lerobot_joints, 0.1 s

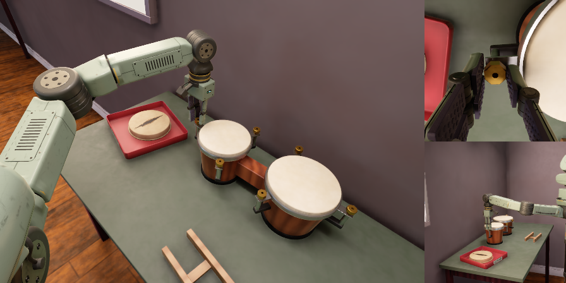R joints -17 100 85 72 82 98 160, 799 -210 177, 0 0 -100, -60 -80 0, 24. Torso joints 621. Base. Camera 122 -303 697, 74 4 -68, 12 -99 7
{"j1.pos": -16.7, "j2.pos": 100.3, "j3.pos": 84.7, "j4.pos": 72.3, "j5.pos": 81.8, "j6.pos": 98.2, "j7.pos": 160.4, "grip.pos": 20, "t1.pos": 620.7, "forward.pos": 0.0, "left.pos": 0.0, "turn_left.pos": 0.0}

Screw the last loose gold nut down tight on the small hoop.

{"j1.pos": -16.7, "j2.pos": 100.3, "j3.pos": 84.6, "j4.pos": 72.4, "j5.pos": 81.8, "j6.pos": 98.2, "j7.pos": 162.9, "grip.pos": 32, "t1.pos": 620.6, "forward.pos": -0.2, "left.pos": 0.1, "turn_left.pos": 0.0}
